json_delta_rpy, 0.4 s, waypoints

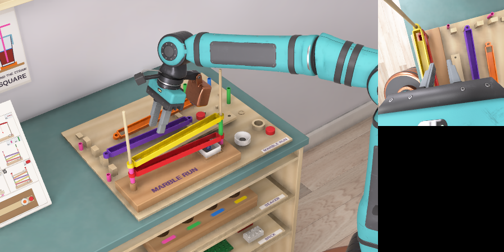R 586 306 167, 2 36 -93, 100 -7 0, 29. Camera -531 1051 1209, 63 -48 -62, -63 -77 -4

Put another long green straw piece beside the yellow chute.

{"arm": {"position": {"x": 103.4, "y": -126.4, "z": -31.2}, "rotation": {"roll": 3.3, "pitch": -0.4, "yaw": -0.9}}}
